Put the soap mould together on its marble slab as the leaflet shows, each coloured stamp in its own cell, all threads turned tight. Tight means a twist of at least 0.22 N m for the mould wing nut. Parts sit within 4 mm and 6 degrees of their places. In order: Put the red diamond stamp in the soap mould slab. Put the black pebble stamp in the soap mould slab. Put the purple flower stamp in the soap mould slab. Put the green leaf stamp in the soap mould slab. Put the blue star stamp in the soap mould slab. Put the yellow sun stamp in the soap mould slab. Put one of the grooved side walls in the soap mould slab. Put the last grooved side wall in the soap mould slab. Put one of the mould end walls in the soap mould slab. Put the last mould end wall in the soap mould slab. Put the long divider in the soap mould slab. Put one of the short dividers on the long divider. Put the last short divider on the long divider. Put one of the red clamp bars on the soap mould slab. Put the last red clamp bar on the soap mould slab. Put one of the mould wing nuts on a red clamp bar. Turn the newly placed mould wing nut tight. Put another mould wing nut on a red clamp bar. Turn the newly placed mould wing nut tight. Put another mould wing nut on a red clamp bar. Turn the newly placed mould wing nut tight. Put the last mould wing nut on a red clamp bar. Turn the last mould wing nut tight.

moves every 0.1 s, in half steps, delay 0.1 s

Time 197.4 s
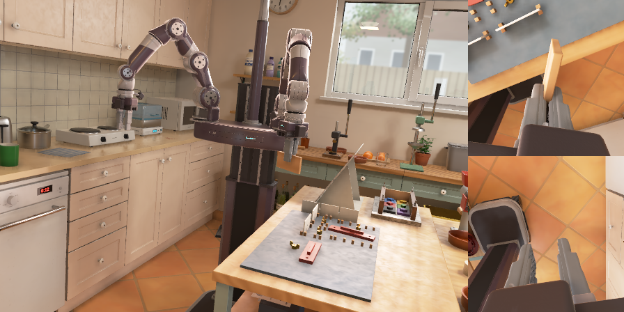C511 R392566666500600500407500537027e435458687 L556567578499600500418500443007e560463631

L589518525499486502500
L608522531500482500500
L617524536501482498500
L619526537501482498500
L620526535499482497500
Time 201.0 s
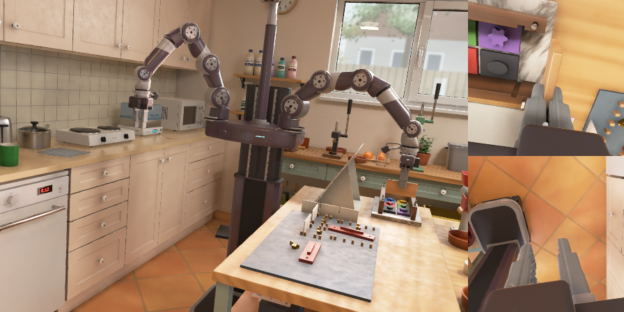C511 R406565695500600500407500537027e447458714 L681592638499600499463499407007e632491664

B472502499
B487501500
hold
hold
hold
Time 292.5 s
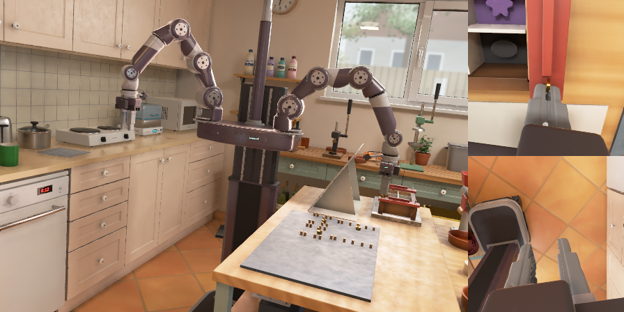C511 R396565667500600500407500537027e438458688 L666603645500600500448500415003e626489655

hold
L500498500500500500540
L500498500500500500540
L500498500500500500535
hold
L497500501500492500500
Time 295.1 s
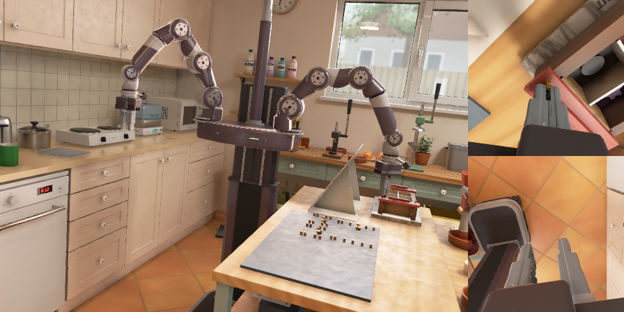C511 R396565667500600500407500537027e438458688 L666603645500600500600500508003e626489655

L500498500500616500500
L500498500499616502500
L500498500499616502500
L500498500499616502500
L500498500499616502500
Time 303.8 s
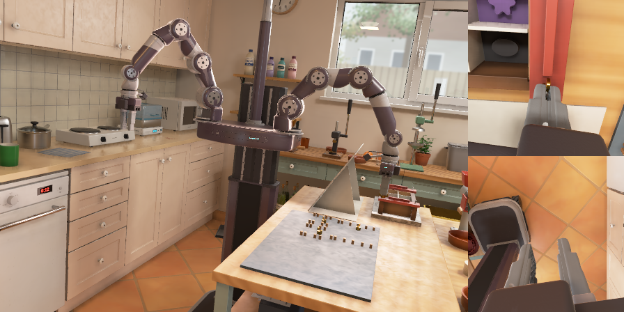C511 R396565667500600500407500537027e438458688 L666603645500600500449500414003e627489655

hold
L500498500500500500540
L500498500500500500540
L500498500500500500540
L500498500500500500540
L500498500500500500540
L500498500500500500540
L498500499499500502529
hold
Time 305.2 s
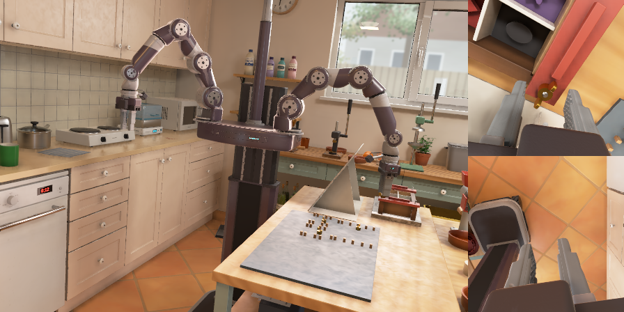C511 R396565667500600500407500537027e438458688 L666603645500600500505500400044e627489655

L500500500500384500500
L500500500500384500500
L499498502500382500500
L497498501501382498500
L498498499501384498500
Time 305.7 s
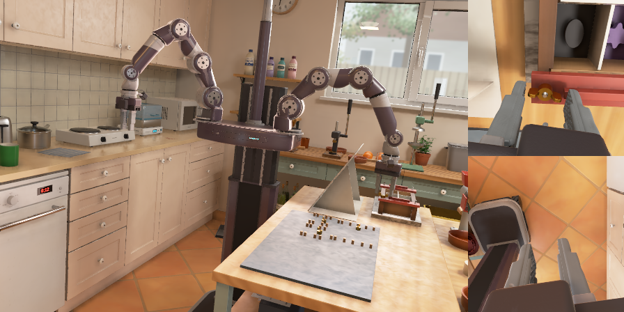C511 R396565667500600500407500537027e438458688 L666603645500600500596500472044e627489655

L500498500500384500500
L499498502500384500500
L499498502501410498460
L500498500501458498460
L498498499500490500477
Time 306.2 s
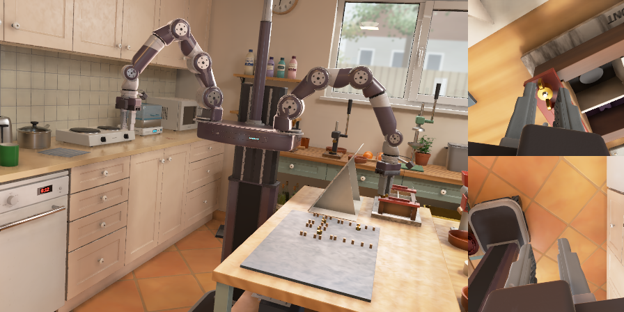C511 R396565667500600500407500537027e438458688 L666603645500600500585500553008e627489655

hold
L500498500500520500500
L500498500498554499500
L500498500498578499500
L500498500498586499500
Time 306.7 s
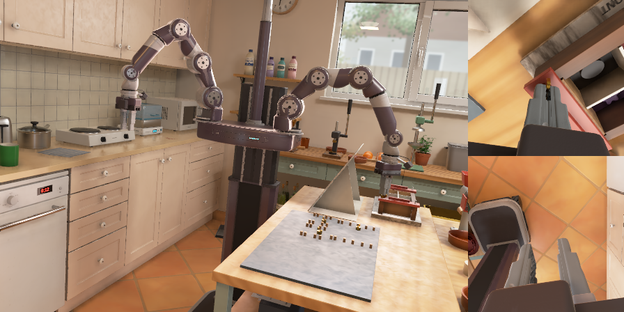C511 R396565667500600500407500537027e438458688 L666603645500600500595500530003e627489655

L500498500498584499500
L500498500499580502500
L500498500499572502500
L500498500498562499500
L500498500498544499500
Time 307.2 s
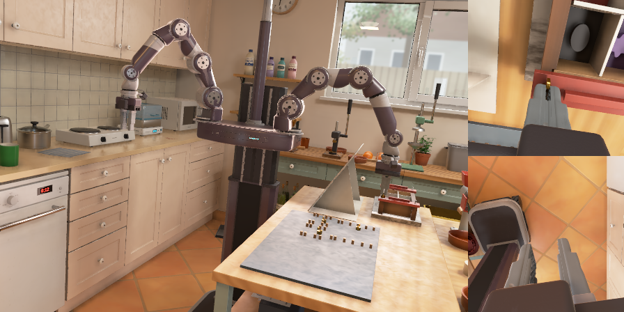C511 R396565667500600500407500537027e438458688 L666603645500600500588500453003e627489655

L500498500499522502500
hold
hold
L500498500498502499500
hold
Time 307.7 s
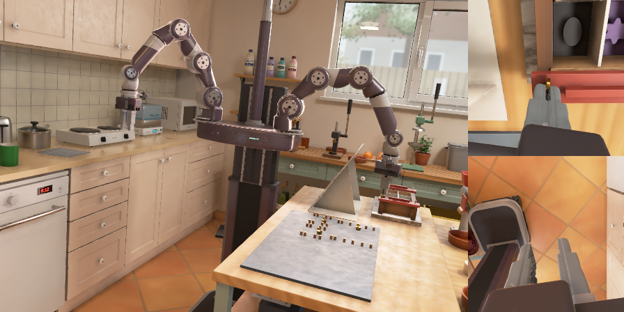C511 R396565667500600500407500537027e438458688 L666603645499600500584501446003e627489655

hold
L500498500500502500510
hold
hold
hold
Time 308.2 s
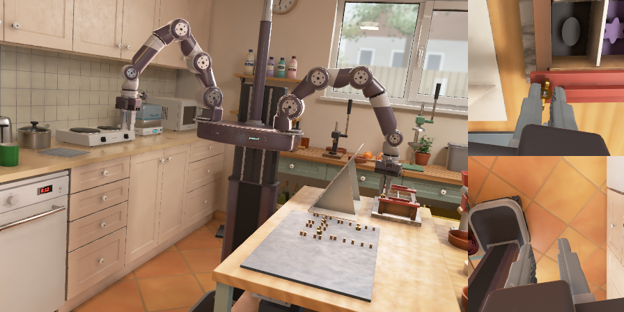C511 R396565667500600500407500537027e438458688 L667603645500600500584500445013e627489655

L495494497498502499500
L491486491498506499500
L477480472498518499504
L457480445500536500500
L436484420500554500500
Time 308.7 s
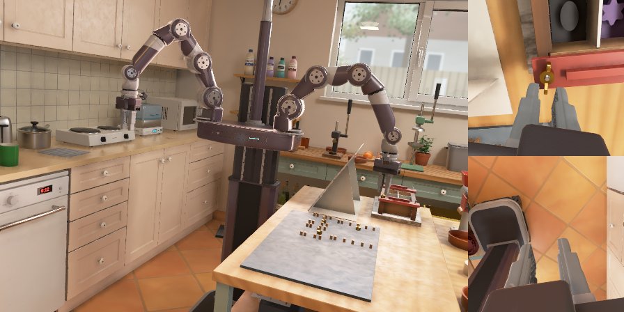C511 R396565668500600500407500537027e438458688 L661600638501600499574499433017e623485651

L423492404499568502500
L412496398499576502500
L407498398499580502500
L405498403499584502500
L403500407499584502500
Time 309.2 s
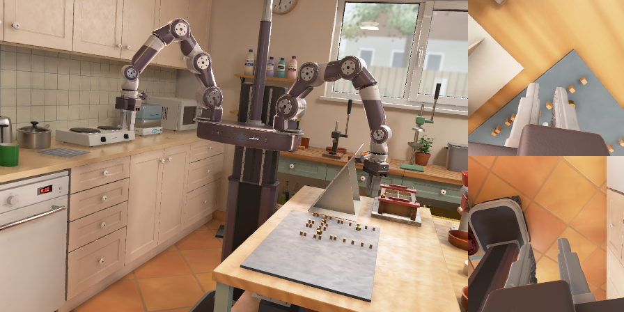C511 R396565667500600500407500537027e438458688 L638599611500600500512500401017e609481634

L403500411499584502500
L402500417499586502500
L400498423498586504500
L401498431498584504500
L403498436499584502500
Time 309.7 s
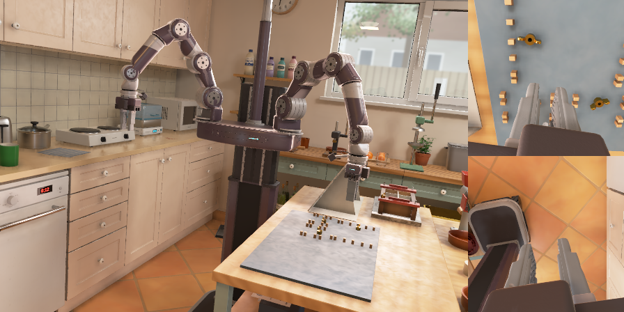C511 R396566667500600500407500537027e438458688 L611599588500600500437500423017e593482620

L403500443499586502500
L410506452498580504500
L422516463496568503500
L445534475497550501500
L470554488499528502500
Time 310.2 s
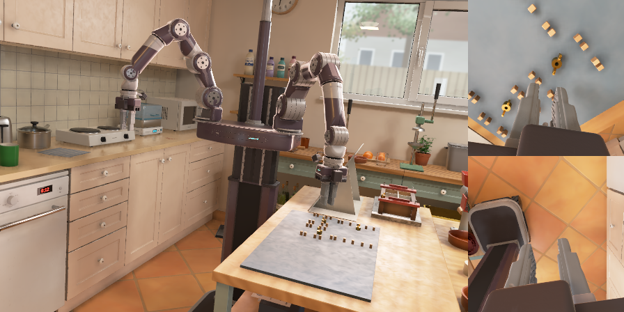C511 R396566667500600500407500537027e438458688 L589603576500600500402500479017e580486612

L487558495499512502500
L498546499
L502528501
L501510503
hold
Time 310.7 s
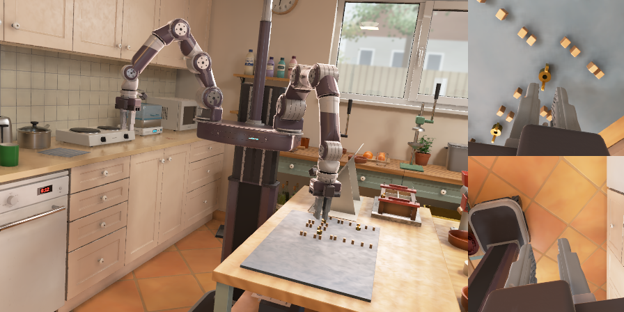C511 R396565667500600500407500537027e438458688 L587613575500600500401500484017e580494607

hold
hold
hold
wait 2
L502506501
L504516502
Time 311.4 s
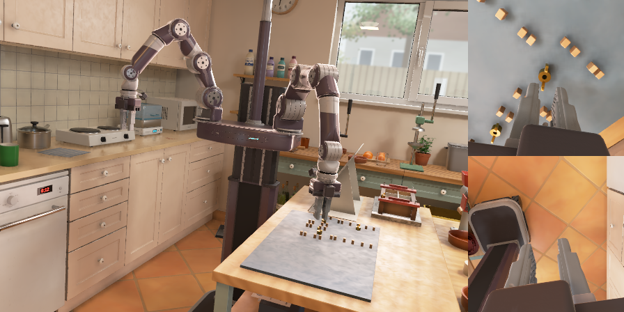C511 R396566667500600500407500537027e438458688 L587614575500600499401499484017e580494607

L504528500
L503534499
L503532499
L502524501
L502516501
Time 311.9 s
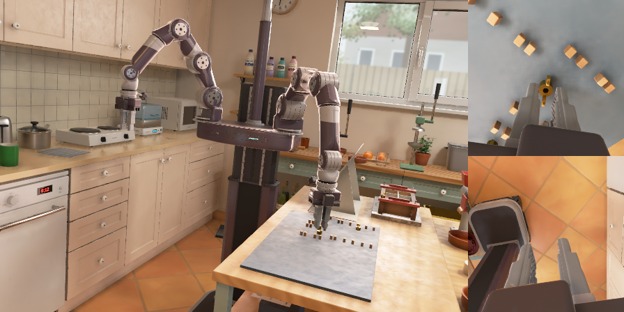C511 R396566667500600500407500537027e438458688 L588622574500600500401499484017e581502605

L501508503
hold
hold
hold
L502498501500500500483
hold
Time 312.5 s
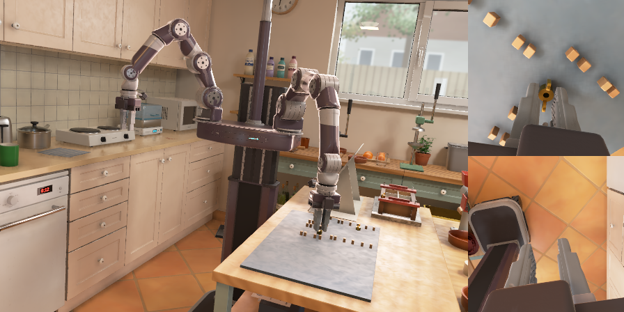C511 R396566667500600500407500537027e438458688 L588624575500600499401500484012e581503604

hold
hold
L499490502
L499476502
L501454503
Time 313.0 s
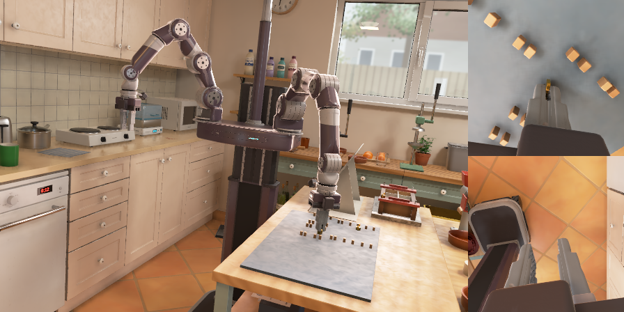C511 R396566667500600500407500537027e438458688 L588623574500600499401500484003e581502605

L501428503
L503412504502498501500
L506408506502494501500
L519422510502482501500
L539446521502464501500
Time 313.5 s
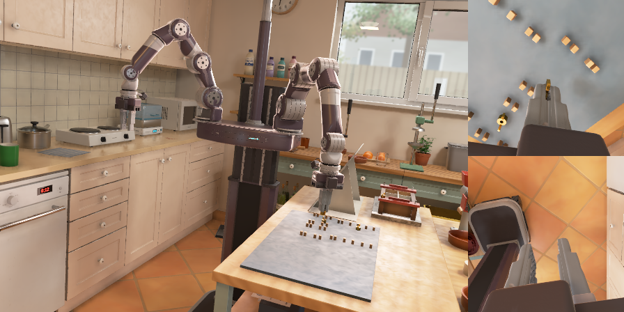C511 R396566667500600500407500537027e438458688 L589601575500600499402499480003e580484613

L559468530502444501500
L577486539500426500500
L584496547501418498500
L582500554503416499500
L581498557503416499500
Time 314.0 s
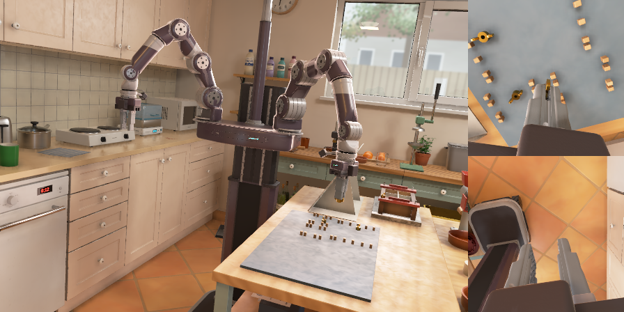C511 R396566667500600500407500537027e438458688 L605596583499600499427499432003e589480619

L578498562501416498500
L578498567501416498500
L577498569501416498500
L575500572501416498500
L575500575501416498500
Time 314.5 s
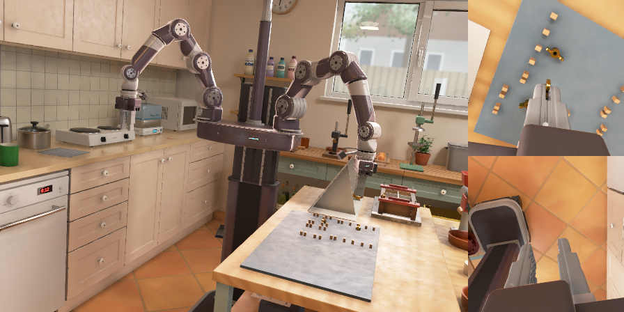C511 R396566667500600500407500537027e438458688 L629595602499600499506499400003e604479631

L574498578503416499500
L572498582503416499500
L570500585501416498500
L568500589501416498500
L567498591503416499500
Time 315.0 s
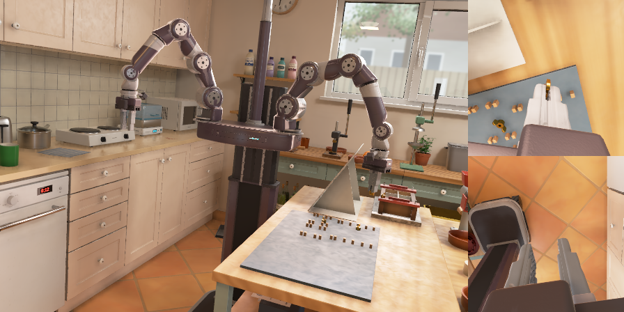C511 R396565667500600500407500537027e438458688 L649596624499600499576500435003e616480645

L565498594503416499500
L563500598503416499500
L561500601503416499500
L560500603504416497500
L558500607503416499500
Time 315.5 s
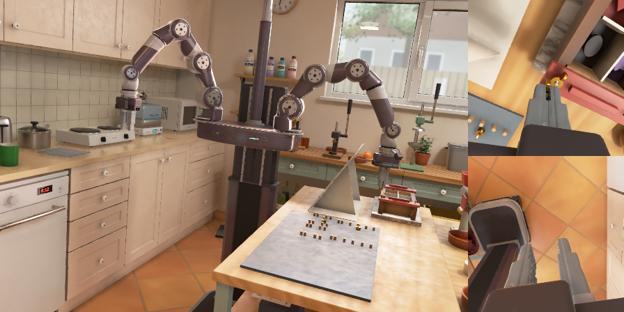C511 R396565667500600500407500537027e438458688 L666596651499600499600501510003e625484661

L558498611501416498500
L556500615503416499500
L554500618503416499500
L553500622503416499500
L549500620503420499500
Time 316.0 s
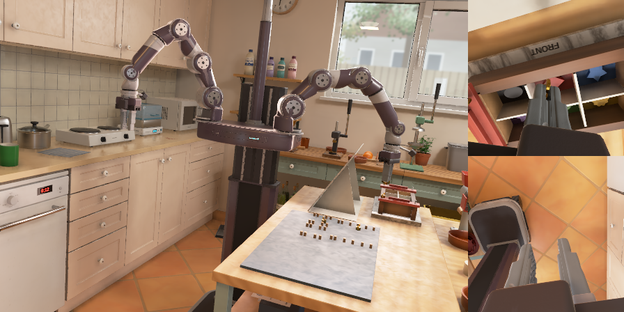C511 R396565667500600500407500537027e438458688 L680596679499600498568502573003e631489676

L543502614504428497500
L532506592504442497500
L521508559503462499500
L510506528503480499500
L502502508
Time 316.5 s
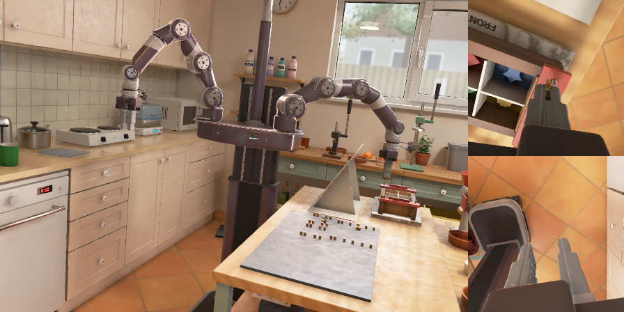C511 R396565668500600500407500537027e438458688 L690597706499600499514501599003e635501691

hold
L498498499
hold
hold
hold
L496498498
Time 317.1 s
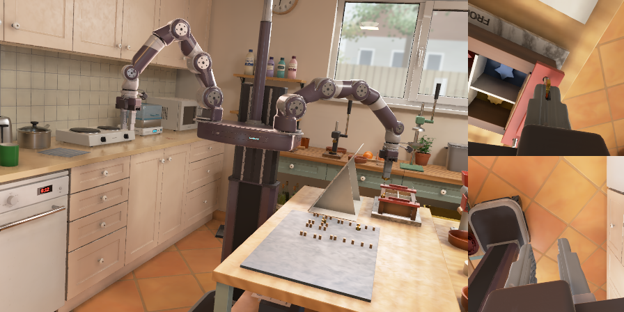C511 R396565668500600500407500537027e438458688 L691597707500600500513500599003e635501691

hold
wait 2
L498500499
L498504499
L498508499
L498508499
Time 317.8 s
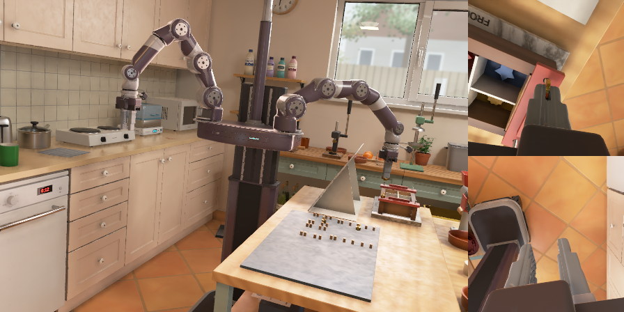C511 R396565668500600500407500537027e438458688 L690598707500600500513500599003e635501691

L498506499
L498506499
L498506499
L498506499
L498506499
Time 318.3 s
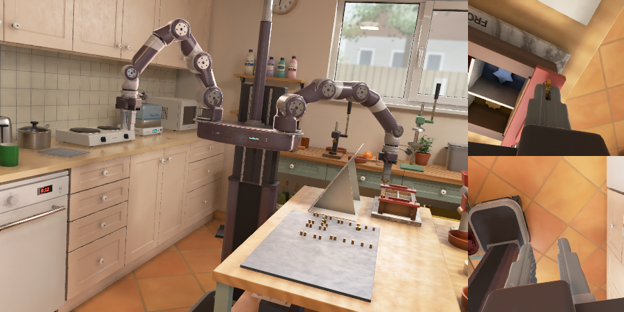C511 R396565668500600500407500537027e438458688 L690600707500600500513500599003e636503691

L498508499
L498508499
L498508499
L498506499
L499502497499500497500
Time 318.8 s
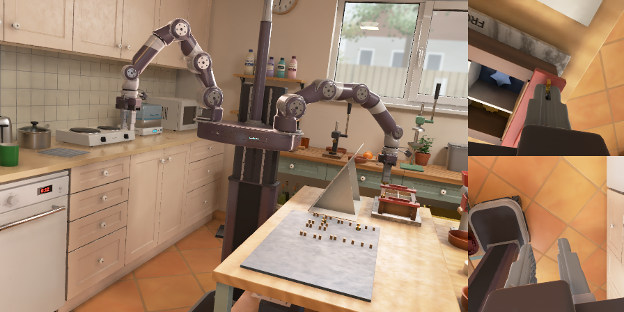C511 R396565668500600500407500537027e438458688 L690603707500600500513500599003e636504691

hold
hold
L499502497500548500500
L499502497500596500500
L499500497498612499500
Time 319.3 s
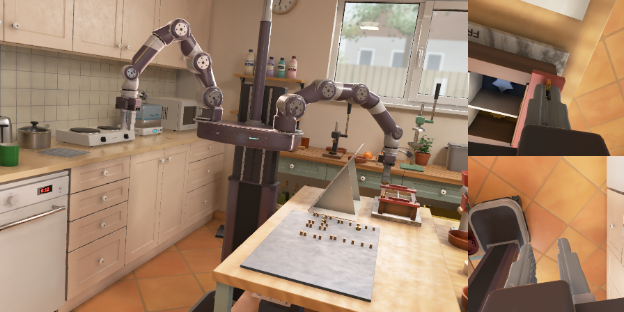C511 R396565668500600500407500537027e438458688 L690603707500600500546500589003e636504691

L499500497498612499500
L499500497500612500500
L499500497500612500500
L499500497498612499500
L499500497500614500500
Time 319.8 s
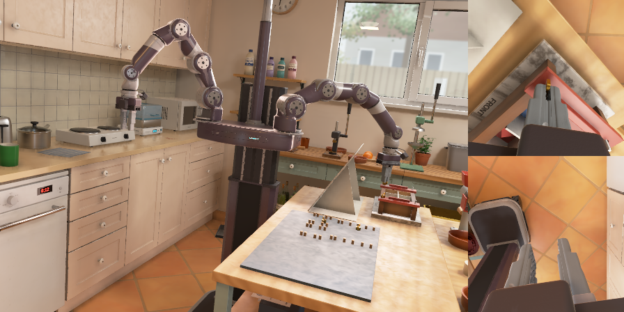C511 R396565668500600500407500537027e438458688 L690603707501600500600499502003e636504691

L499500497500614500500
L499500497499612502500
L499500497500612500500
L499500497500612500500
L499500497500612500500
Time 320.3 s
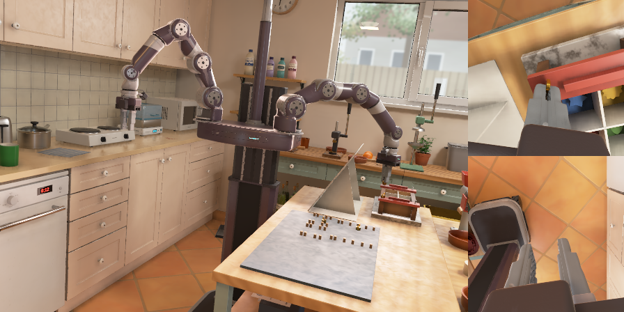C511 R396565668500600500407500537027e438458688 L690603707501600500549499413003e636504691

L499500497500612500500
L499498497500612500500
L499498497500604500500
L499498497500564500500
L499498497500522500500
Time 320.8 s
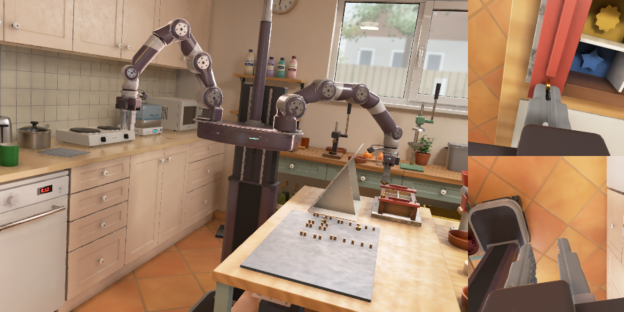C511 R396565668500600500407500537027e438458688 L690603707501600499460500408003e636504691

hold
hold
L498498499500500500540
L498498499500500500540
L499498497500500500535
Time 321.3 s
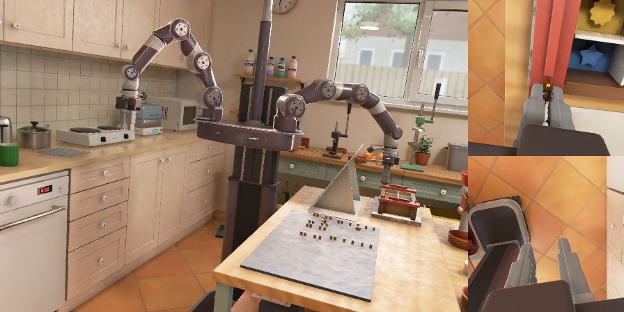C511 R396565668500600500407500537027e438458688 L690603707500600499458500409040e636504691

hold
L498498499500490500500
L497498501500450500500
L497498501500406500500
L498498499500386500500
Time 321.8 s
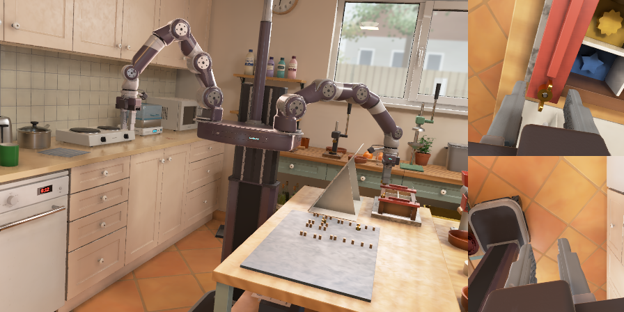C511 R396565668500600500407500537027e438458688 L690603707500600499495499400044e636504691

L498498499500384500500
L498498499500384500500
L498500499500384500500
L498500499500384500500
L498498499500384500500
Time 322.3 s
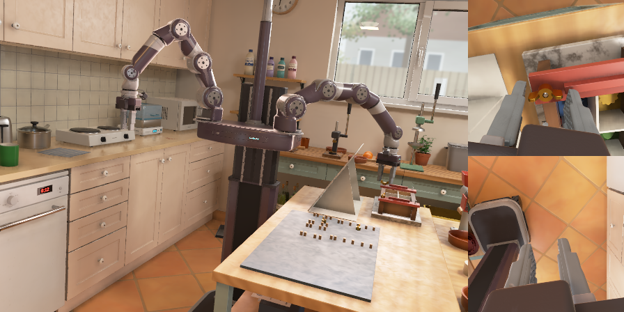C511 R396565668500600500407500537027e438458688 L690603707500600499587500451044e636505691

L498498499500384500500
L498498499500384500500
L498498499500382500500
L498498499501390498460
L498498499501434498460
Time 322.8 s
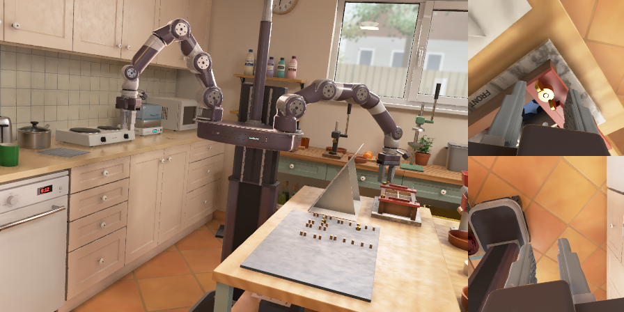C511 R396565668500600500407500537027e438458688 L690603707500600499583500556035e636504691

L499498497500478500465
hold
L498498499500508500500
L498498499500550500500
L498498499500594500500
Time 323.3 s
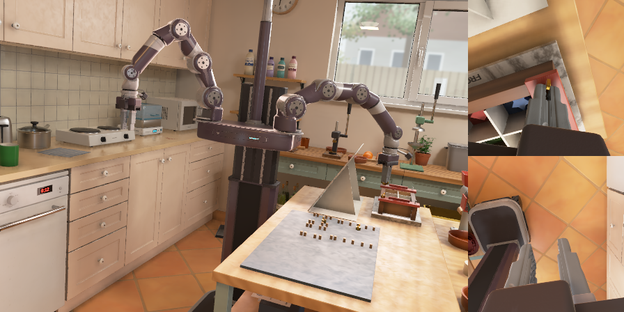C511 R396565668500600500407500537027e438458688 L690603707500600499582500558003e636504691

L498498499500614500500
L498498499500616500500
L498498499500616500500
L499498497500616500500
L499498497500616500500
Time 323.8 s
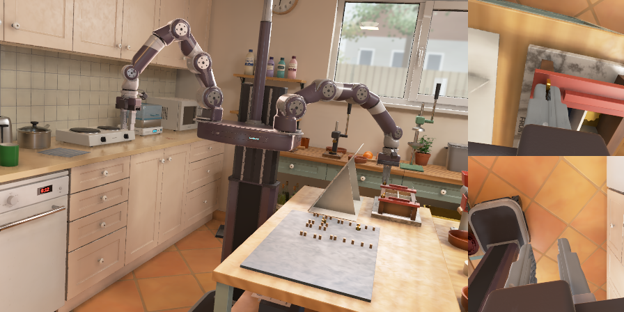C511 R396565668500600500407500537027e438458688 L690603707500600499584500446003e636505691

L499498497500616500500
L499498497500618500500
L499498497500618500500
L499498497500616500500
L499498497500608500500
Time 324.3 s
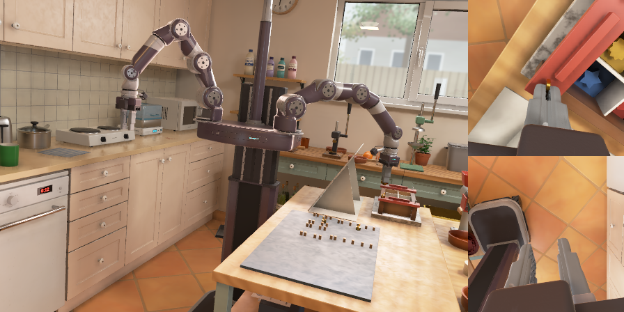C511 R396565668500600500407500537027e438458688 L690603707500600499488500401003e636504691

L499498497500566500500
L499498497500522500500
L499498497500504500500
hold
L499498497500500500540
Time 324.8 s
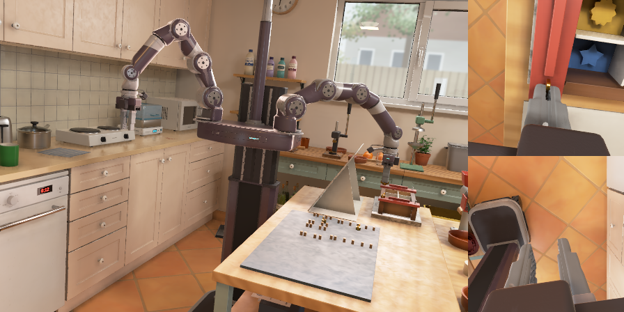C511 R396565668500600500407500537027e438458688 L690603707500600499459500409003e636504691

L499498497500498500540
L499498497500498500526
L498498499
L497498501500492500500
L497498501500450500500
